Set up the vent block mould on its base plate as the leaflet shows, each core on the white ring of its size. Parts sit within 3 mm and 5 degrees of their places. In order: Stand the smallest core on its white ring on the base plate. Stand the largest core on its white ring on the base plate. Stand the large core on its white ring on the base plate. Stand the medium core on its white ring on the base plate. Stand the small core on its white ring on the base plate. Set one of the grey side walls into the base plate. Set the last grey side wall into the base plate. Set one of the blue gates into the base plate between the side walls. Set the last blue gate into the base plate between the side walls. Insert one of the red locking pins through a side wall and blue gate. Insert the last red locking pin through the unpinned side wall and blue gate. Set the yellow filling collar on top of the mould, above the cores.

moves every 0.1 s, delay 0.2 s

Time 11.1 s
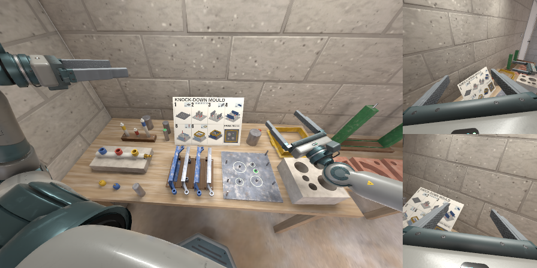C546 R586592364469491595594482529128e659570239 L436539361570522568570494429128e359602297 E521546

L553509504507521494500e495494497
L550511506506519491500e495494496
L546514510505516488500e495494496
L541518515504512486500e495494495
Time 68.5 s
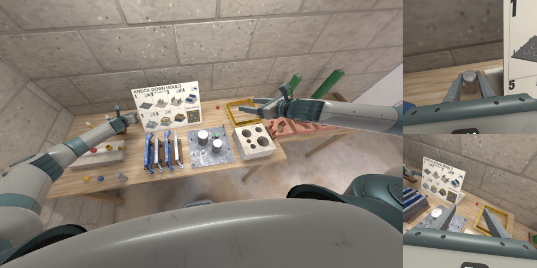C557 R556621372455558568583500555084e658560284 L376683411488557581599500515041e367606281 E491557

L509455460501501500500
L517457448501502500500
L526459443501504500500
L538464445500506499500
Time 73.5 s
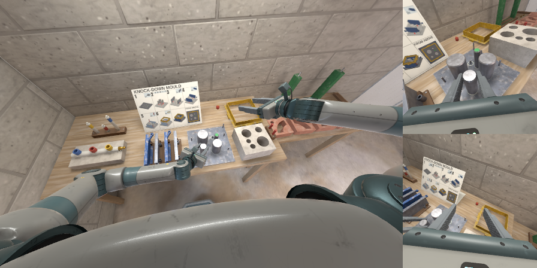C557 R556621372455557568583500555084e657560284 L504683345538558573589500454041e396633278 E491557

L499498499
hold
hold
hold
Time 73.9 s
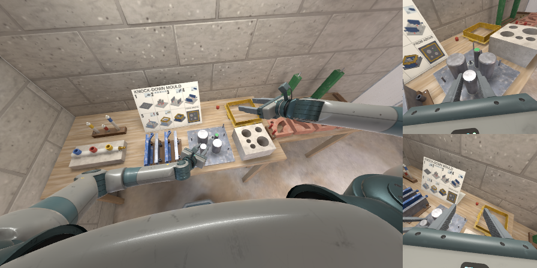C557 R556621372455557568583500555084e657560285 L504683345538557573589500454041e396633278 E491557

hold
hold
L500499499501500500515
hold
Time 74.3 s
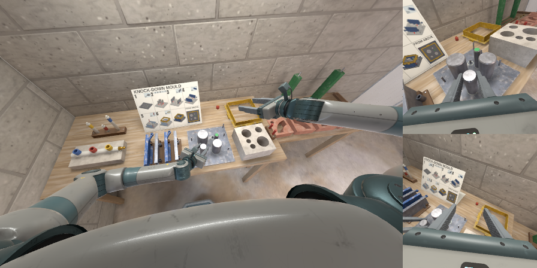C557 R556621372455557568583500555084e657560284 L504683345538557573589500454041e396633278 E491557

hold
hold
R499499500500500500480 L499498499
R500500508 L499490499
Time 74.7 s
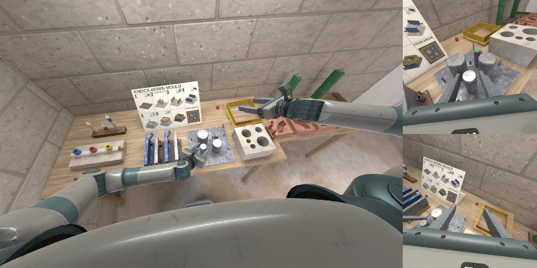C557 R556621372455557568583500555084e657560284 L504683345538557573589500454056e396633278 E491557

R501501519500500500471 L499479499
R502504535 L499465499
R503507546 L497456499
R502510548 L488459496499501498500
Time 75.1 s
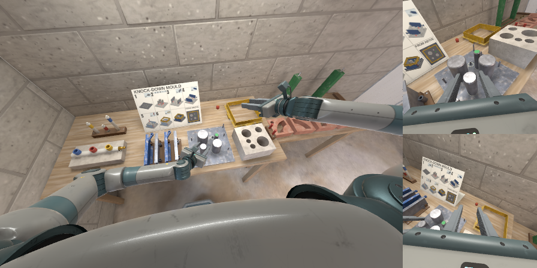C557 R556621376455557568583500555043e656560286 L504680345538557573589500454056e396632279 E491557

R503511541 L476468493498502495500
R501509526 L460481488497503491500
R500504513 L447490483497504488500
L437496480498505487500
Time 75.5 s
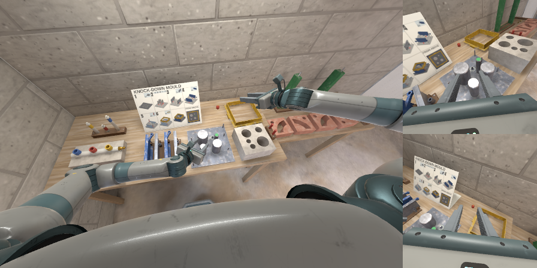C557 R557624388454558568583501556043e653563292 L501669344539557572588498453056e391628281 E491557

L432498478499505486500
R499499499 L431498477500504486500
L431498476501503487500
L431498475502502489500
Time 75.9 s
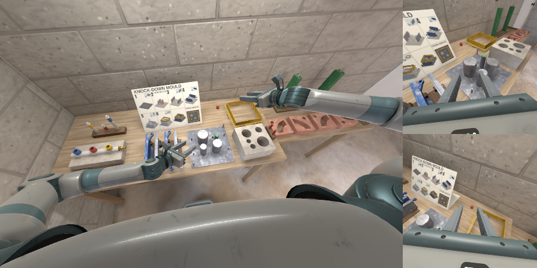C557 R558626392455558568583500555043e652563295 L481667339551552568585484449056e370619270 E491557

L431498474502501491500
L431498472502499493500
L431499470502497495500
L430500468501494498500
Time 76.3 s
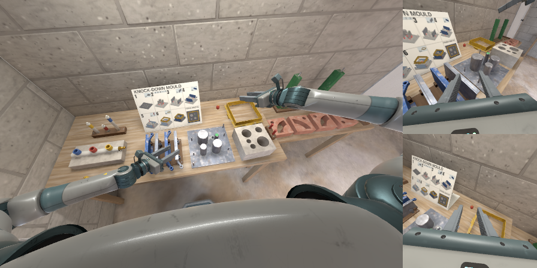C557 R558626392455557568583500555043e652564295 L460666332558545568581474448056e353609248 E491557

L430501467500492501500
L430501467500490504500
L431501466499488506500
L431500465498486509500
